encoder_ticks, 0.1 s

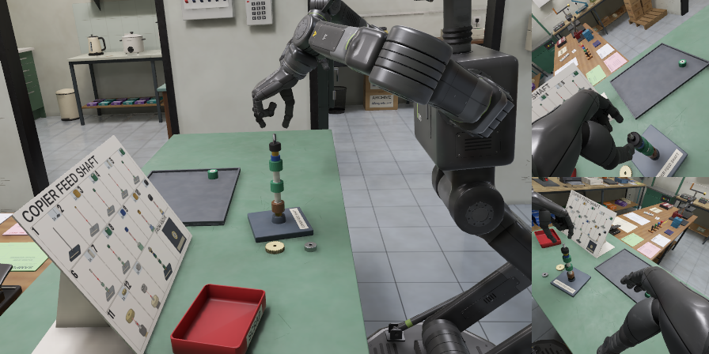R joints 121 71 -80 118 115 -73 39, 375 -193 338, -16 39 -91, 92 39 0, 96, tips 15 -12 123, 21 106 124, 4 106 125, -13 107 122, -28 104 102. L joints 129 51 -102 119 87 -67 68, 451 131 267, -2 -17 -98, -99 13 0, 22, tips 15 -21 124, 16 -73 125, 6 -43 75, -10 -40 66, -21 -39 60. Torso joints 251. Base. Camera 364 1199 540, 10 -93 -35, -99 -8 -6
3426,2855,1140,3387,3359,1222,2490,96,15,-12,123,21,106,124,4,106,125,-13,107,122,-28,104,102,3516,2623,891,3404,3038,1281,2822,22,15,-21,124,16,-73,125,6,-43,75,-10,-40,66,-21,-39,60,251,0,0,2048

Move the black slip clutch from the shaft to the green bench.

3425,2856,1140,3387,3358,1222,2489,96,15,-12,123,21,106,124,4,106,125,-13,107,122,-28,104,102,3518,2624,867,3415,3024,1300,2835,23,15,-20,124,15,-73,125,6,-43,75,-10,-41,66,-21,-39,60,251,0,0,2048
